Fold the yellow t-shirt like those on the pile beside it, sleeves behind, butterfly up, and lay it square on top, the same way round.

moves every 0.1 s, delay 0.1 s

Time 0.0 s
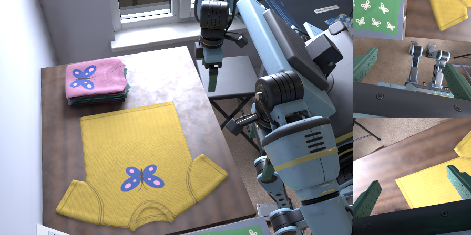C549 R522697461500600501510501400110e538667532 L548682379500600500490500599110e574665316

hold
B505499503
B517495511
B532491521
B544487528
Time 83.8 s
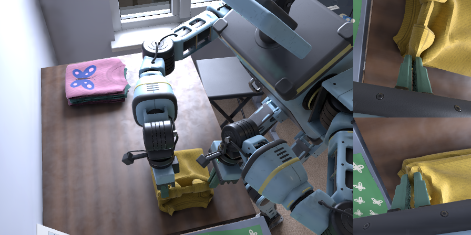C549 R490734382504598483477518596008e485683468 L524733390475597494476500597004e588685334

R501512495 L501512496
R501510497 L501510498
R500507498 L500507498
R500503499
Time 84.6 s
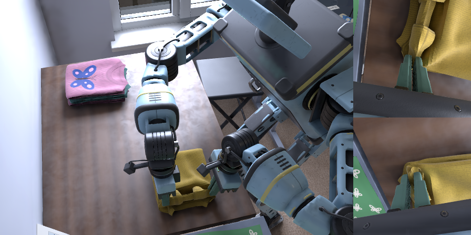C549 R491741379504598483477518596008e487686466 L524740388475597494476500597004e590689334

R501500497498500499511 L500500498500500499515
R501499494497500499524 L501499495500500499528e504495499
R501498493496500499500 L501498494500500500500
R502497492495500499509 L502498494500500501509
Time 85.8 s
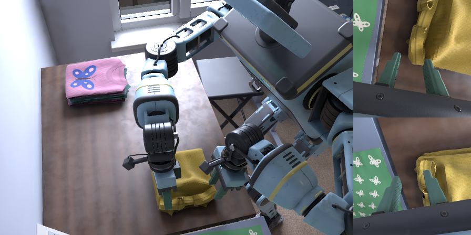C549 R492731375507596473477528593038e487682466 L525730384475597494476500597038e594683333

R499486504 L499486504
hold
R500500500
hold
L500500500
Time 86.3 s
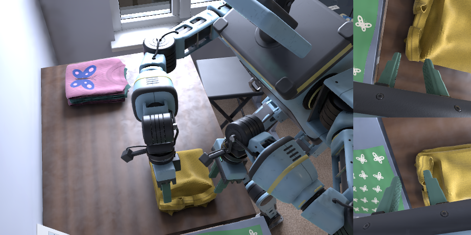C549 R491725376507596473477527593038e486679468 L525725385475597494476500597038e592681333

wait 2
R499500505501500500500 L499500505
R497500512502500501503 L497500512500500500503
R495500521504500501500 L495500519e480496505
R494501527505500501503 L493500525500500500506e474494507
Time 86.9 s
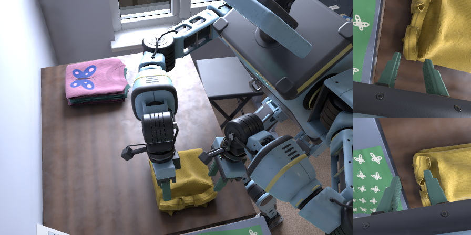C549 R491725377507596474477526594039e485679469 L524725387475597494476500597038e589681334

R493501532507500502500 L492501530
R492501535508499502500 L491501533500500500508
R491501536508499502500 L491502535
R491502536507500502500 L491503535
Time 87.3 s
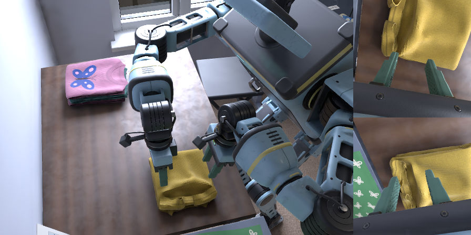C549 R488726392504599484476516596044e478677477 L521725400475597494476500597046e576679338

R492505535507500501500 L491506534
R492509533506500501503 L492509532
R493512529506500501500 L493511529e473503518
R494513525505500501500 L494512525e478502516
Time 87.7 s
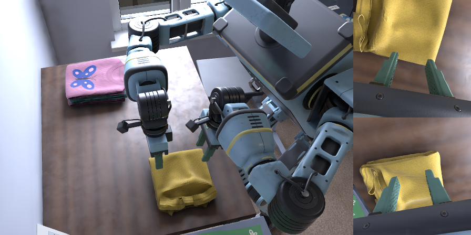C549 R484728407501600494476506597047e473677487 L517728415475597494476500597046e560680347

R496511518504500501500 L495510519
R497508512 L497507513
R498504506 L499504506
hold
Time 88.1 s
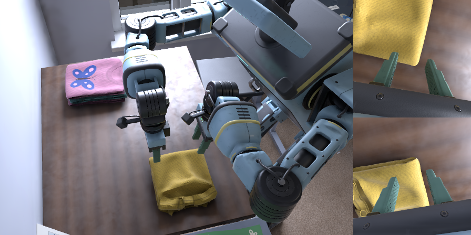C549 R482732415500600499476501597047e470679492 L515732423475597494476500597046e552681353

L500500500
hold
R500500500500500500497 L500500500500500501497
R500501500 L499501501
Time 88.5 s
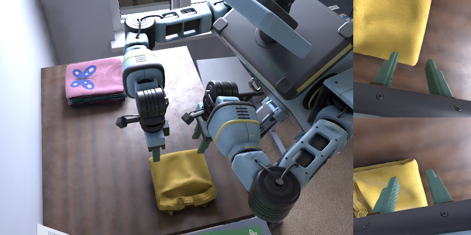C549 R482733416500600499476501597047e470679493 L515732424475597494476500597046e552682353

R500503500501500500496 L499503501500500500497
R500506501 L499505501
R500508501500500500494 L500507502500501500494
R500509501500500500500 L500508502
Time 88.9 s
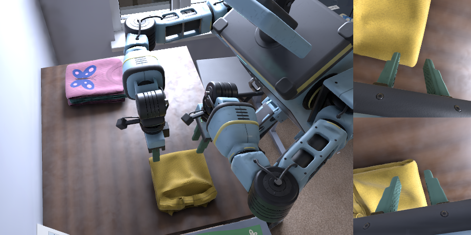C549 R482734416500600500476500597040e470680492 L515733425475597494476500597040e551683354

R500510500 L500509502
R500511500 L499510501
R500511500 L500510500
R500511500 L500510500
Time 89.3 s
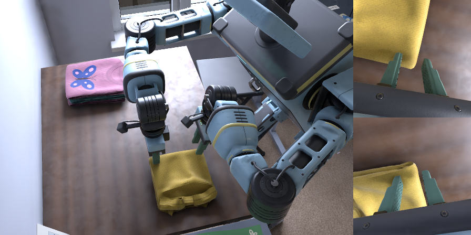C549 R482739416500600500476500597034e470682492 L515738425475597494477500597034e551685354

R500511500 L500511500500500500497
R500510500 L500510500
R500508500 L500508500
R500506500 L500506500
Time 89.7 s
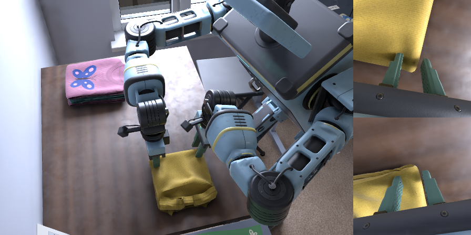C549 R482744416500600500476500597034e470684492 L515742425475597494477500597031e551688354

R500505500 L500505500
hold
hold
hold
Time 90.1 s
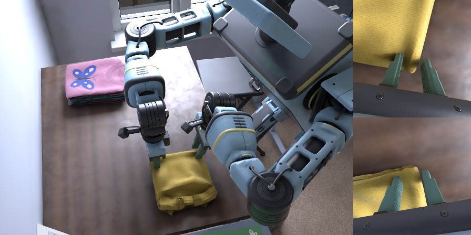C549 R482745416500600500476500597034e470685492 L515744425475597494477500597031e551689354

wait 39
R500502500501500500494 L500501499500500500496
R500502499501500500489 L500502498500500500492
R500502498
R500502499500500500495 L500501499500500500495
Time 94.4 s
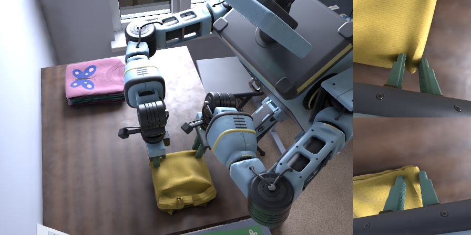C549 R482745416500600500476500597024e470685492 L515744425474596494477500597023e551689354

R500502499 L501500498
R500502498500500500495 L501500498500500500496
L500501498
R500502498501500500495 L500501498500500500495
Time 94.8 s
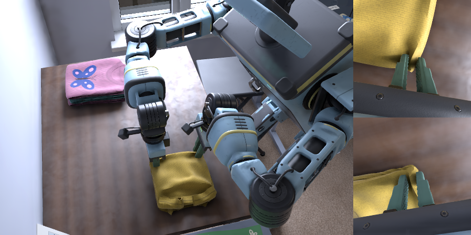C549 R482745415500600500476500597015e470685491 L515744424474596494477500597015e552689353

R500502498
R500502498500500501496 L500500498500499500497
R500502498
R500502498500500500500 L500501498
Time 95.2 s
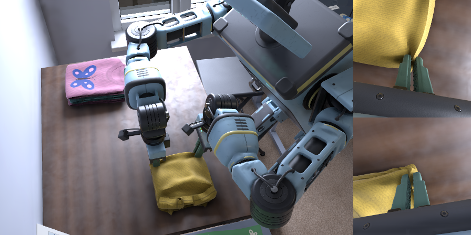C549 R482745415500600501476499597007e471685490 L515744424474596494477500597007e552690353

R500503498 L500501498
R500503498 L500501498
R500502498
hold
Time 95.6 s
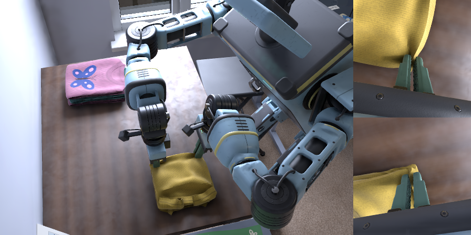C549 R483745414500600500476500597007e471685490 L515744423474596494476500597007e553690352

hold
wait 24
R500499499 L500497499
R500494499 L500492498
R500488498e501490497 L500487498
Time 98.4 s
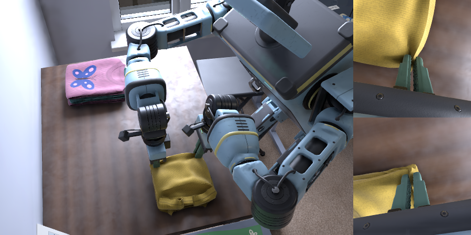C549 R483745414500600501476499597007e471685490 L515744423474596494476500597007e553689352

R500483497 L501483498
R500479498 L501479498
R500476498 L500477498e501483498
R500475499 L499475499
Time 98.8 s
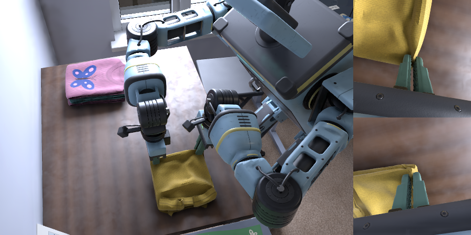C549 R483738413500600501476499597006e471681489 L515736422474596494476500597006e554685352

R500474500 L500474500
R500475500 L500475500
R500475500 L499475500
R499475500 L499475500
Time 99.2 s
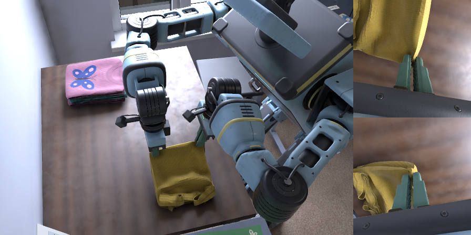C549 R483726412500600500476500597006e472675489 L515725422474596494476500597006e554678351

R499474500 L499475500
R499476500 L499476500
R500476500 L499476500
R500475500 L499475500500501500500e503483501
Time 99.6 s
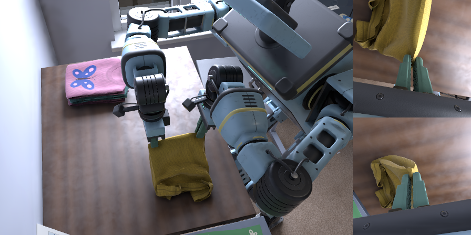C549 R482717412500600500476500597006e473670488 L515716422474596494476500597006e554672352

R499475501500501500500 L499475501
R499476503 L499475502500501500500
R498476504500502500500 L498476502500502500500
R498476505e503483503 L498477503500502500500
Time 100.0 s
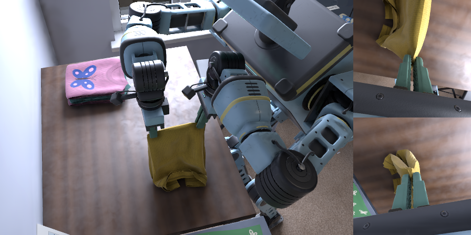C549 R482705413500600500477500597006e474664488 L515704422474596494477500597006e554665353

R498476506500502500500e503480505 L498476504500502500500
R498478506e504478507 L498478504500502500500
R497483506500501500500e503483506 L498482503e503485504
R498486505500501500500 L499487502500501500500e505483503
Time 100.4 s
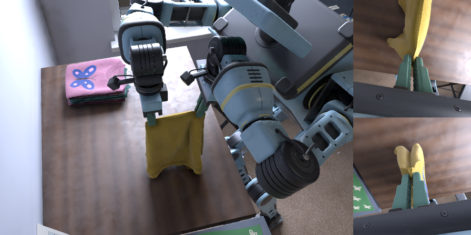C549 R481695415500600500480500598006e475656490 L514694423474596495480500598006e554659355

R499490503 L499490502e504487502
R499495501 Le503492501
L500499500
hold
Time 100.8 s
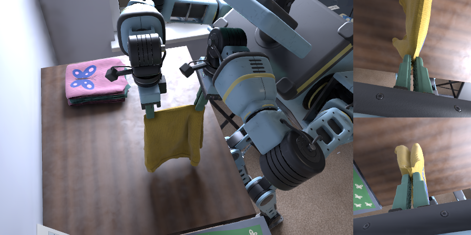C549 R480690417500600500481500598006e476653491 L513689425474596495481500598006e556654357

hold
L500500500
hold
hold
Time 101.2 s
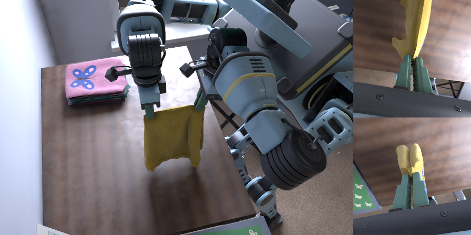C549 R480690417500600500481500598006e476653491 L513689424474596495481500598006e556653357

hold
hold
hold
hold
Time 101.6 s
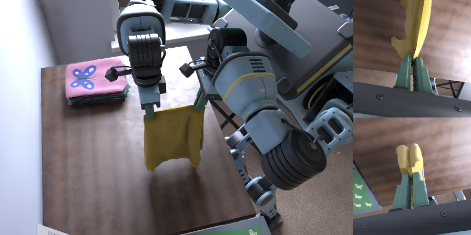C549 R480690417500600500481500598006e476653491 L513689424474596495481500598006e556653357

hold
hold
hold
hold
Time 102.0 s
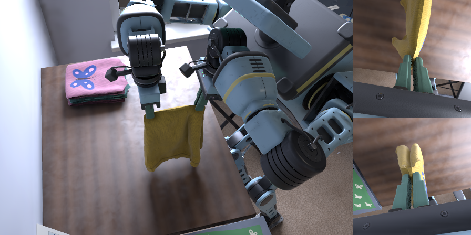C549 R480690417500600500481500598006e476653491 L513689424474596495481500598006e556653357

hold
hold
hold
hold
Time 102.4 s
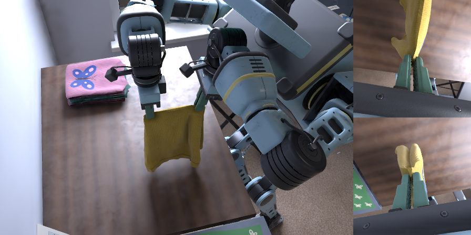C549 R480690417500600500481500598006e476653491 L513689424474596495481500598006e556653357

R500498503500502500500 L500498501500502500500
R499496507500505500500 L500496502500504500500
R499493511500507500500 L499494503500506500500
R498492514500508500495 L498492504500509500500
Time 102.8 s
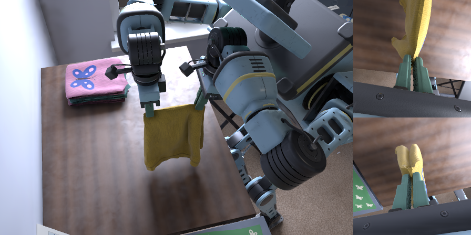C549 R480690417500600500483500599006e476653493 L513689425474596496483500599006e556653357

R497490517500510500500 L498491505500511500500
R498489520501512500500 L498490505500511500500
R498489521501512500500 L498490506500512500500
R498491521500512500500 L498491507500512500500
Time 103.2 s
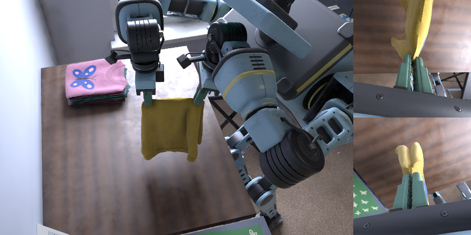C549 R479686424500600500496500600004e474650499 L513685426474596499497500600006e555653357

R498492521500512500500 L497492507500512500500
R498493521500513499500 L496493507500512500500
R498494521500513499500 L497495508500512500500
R498495521500512500500 L497496508500512500500
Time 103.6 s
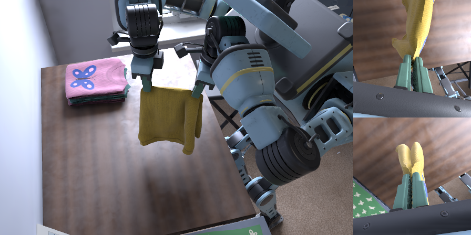C549 R478682434500600500518500598004e472649508 L511681430474597505517500598006e553653359

R499496522501512500500 L496497508500512501500
R499497522501512500500 L496497508500512500500
R500498522500512500500 L496497509500512500500
R500498522500512500500 L495498510500512500500
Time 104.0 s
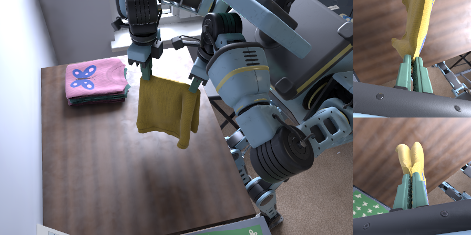C549 R478680443500600501533499594004e471648517 L510680433475596509533500594006e551655361

R501498523500513500500 L495498510500512500500
R501498523500513500500 L495498510500512500500
R502498522500512499500 L494498510500513500500
R502498523501512499500 L494498511500513500500
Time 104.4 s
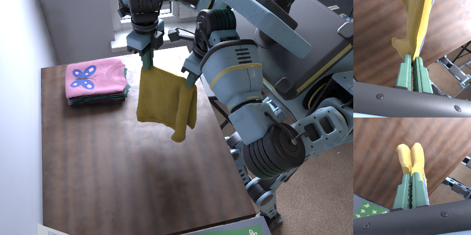C549 R478679454500600500553500585004e471647527 L508678438478596514552500586006e548656364

R502498523501512500500 L494499511500512500500
R503499523500512500500 L494499511500511500500
R503499521500511500500 L494499511500511500500
R502500519500509500500 L494499509500510500500
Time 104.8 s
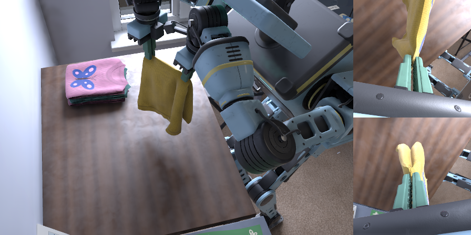C549 R479678464501600500567499574004e472648537 L505678442481596518567500574006e544657368

R502500514501507500500 L496500507500507500500e497499505
R501500509501505500500 L497500505500504501500
R501500504500503500500 L499500502500502501500
L500500500500501500500
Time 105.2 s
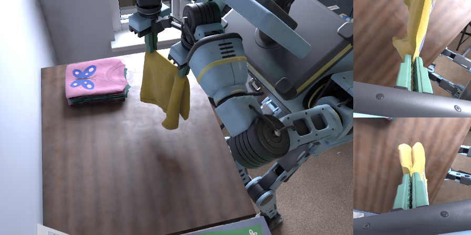C549 R480678470500600501575499566004e473648543 L503678446482596520575500566006e542657370

hold
L500500500
hold
hold
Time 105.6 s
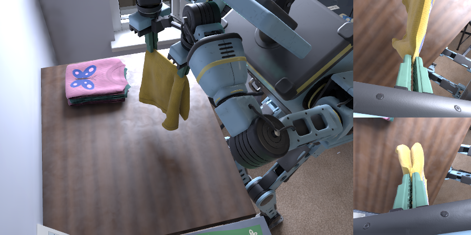C549 R480678470501600500575499566004e473648543 L503678446483596520575500566006e542657370

hold
hold
hold
hold
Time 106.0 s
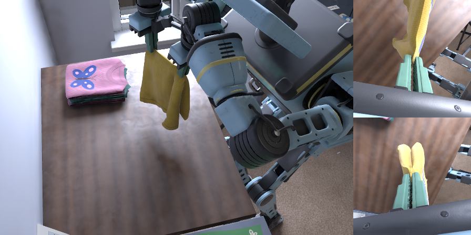C549 R480678470501600500575499566004e473648543 L503678446483596520575500566006e542657370

hold
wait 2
B500500499
B503500492
B508499479
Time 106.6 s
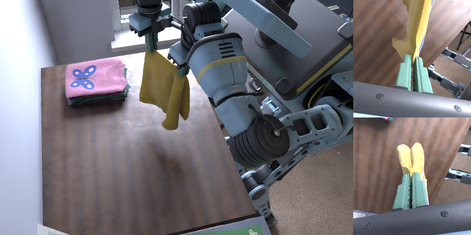C549 R480678470501600500575499566004e473648543 L503678446483596520575500566006e542657371

B514498465
B519496452
R498500501 B523495441
B526495433
